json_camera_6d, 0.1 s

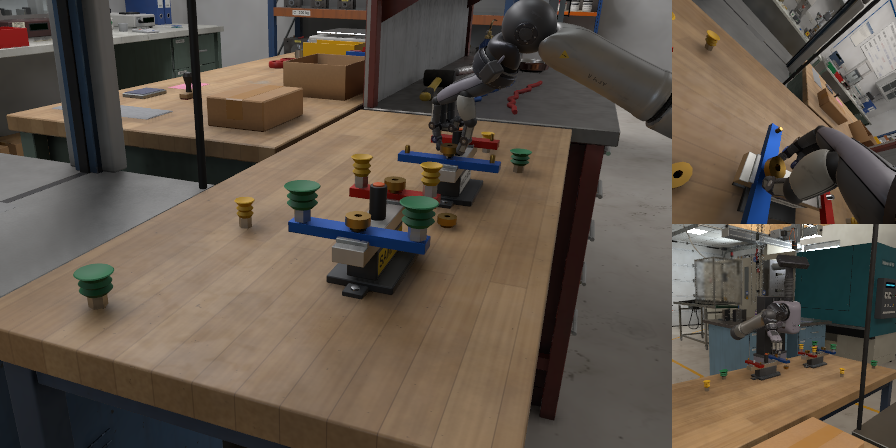R 173 -119 927, -2 93 36, -73 -26 63, 13, tips 13 22 105, 12 58 106, 5 36 62, -8 34 55. Base. Camera 1204, 2 -93 -37
{"arm": {"position": [0.173, -0.119, 0.927], "rotation": [-0.683, 0.249, -0.686, -0.730, -0.256, 0.634], "gripper": 0.013, "thumb": [0.013, 0.022, 0.105], "index": [0.012, 0.058, 0.106], "middle": [0.005, 0.036, 0.062], "ring": [-0.008, 0.034, 0.055]}, "base": [0.000, 0.000, 0.000]}

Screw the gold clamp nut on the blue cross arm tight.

{"arm": {"position": [0.172, -0.119, 0.926], "rotation": [-0.973, 0.065, -0.221, -0.229, -0.352, 0.908], "gripper": 0.000, "thumb": [0.014, 0.036, 0.100], "index": [0.015, 0.042, 0.100], "middle": [0.005, 0.036, 0.059], "ring": [-0.008, 0.034, 0.053]}, "base": [0.000, 0.000, 0.000]}
